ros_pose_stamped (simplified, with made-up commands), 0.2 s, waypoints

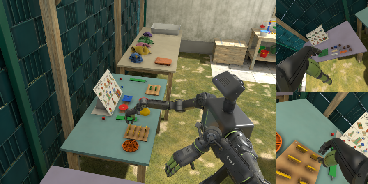R 533 -497 75, 0 0 -100, 95 -32 0, 13, tips 15 33 124, 24 61 125, 6 61 125, -10 40 66, -22 39 59. L 392 340 471, 0 0 -100, -100 0 0, 96, tips 15 12 123, 21 -106 124, 4 -106 125, -13 -107 122, -28 -104 102. Base. Camera 679 1007 1282, -12 -85 -52, -99 12 2
right_pose: {position: {x: 0.5325, y: -0.4971, z: 0.0746}, orientation: {x: -0.813, y: -0.582, z: 0.002, w: 0.000}}
right_gripper: {position: 0.0128}
right_thumb: {thumb_x: 0.0152, thumb_y: 0.0329, thumb_z: 0.1245}
right_index: {index_x: 0.0236, index_y: 0.0607, index_z: 0.1252}
right_middle: {middle_x: 0.0064, middle_y: 0.0608, middle_z: 0.1253}
right_ring: {ring_x: -0.0098, ring_y: 0.0402, ring_z: 0.0663}
right_little: {little_x: -0.0215, little_y: 0.0394, little_z: 0.0594}
left_pose: {position: {x: 0.3923, y: 0.3396, z: 0.4711}, orientation: {x: 0.707, y: -0.707, z: 0.000, w: 0.001}}
left_gripper: {position: 0.0960}
left_thumb: {thumb_x: 0.0151, thumb_y: 0.0120, thumb_z: 0.1231}
left_index: {index_x: 0.0211, index_y: -0.1057, index_z: 0.1242}
left_middle: {middle_x: 0.0040, middle_y: -0.1062, middle_z: 0.1253}
left_ring: {ring_x: -0.0125, ring_y: -0.1069, ring_z: 0.1215}
left_little: {little_x: -0.0281, little_y: -0.1044, little_z: 0.1022}
base: {forward: 0.0000, left: 0.0000, turn_left: 0.000}

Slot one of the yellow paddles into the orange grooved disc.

right_pose: {position: {x: 0.5334, y: -0.4959, z: 0.0642}, orientation: {x: -0.813, y: -0.582, z: 0.002, w: -0.002}}
right_gripper: {position: 0.0124}
right_thumb: {thumb_x: 0.0151, thumb_y: 0.0331, thumb_z: 0.1250}
right_index: {index_x: 0.0236, index_y: 0.0609, index_z: 0.1253}
right_middle: {middle_x: 0.0063, middle_y: 0.0606, middle_z: 0.1259}
right_ring: {ring_x: -0.0098, ring_y: 0.0402, ring_z: 0.0664}
right_little: {little_x: -0.0212, little_y: 0.0395, little_z: 0.0602}
left_pose: {position: {x: 0.3926, y: 0.3392, z: 0.4710}, orientation: {x: 0.707, y: -0.707, z: 0.000, w: 0.001}}
base: {forward: -0.0002, left: -0.0002, turn_left: 0.000}
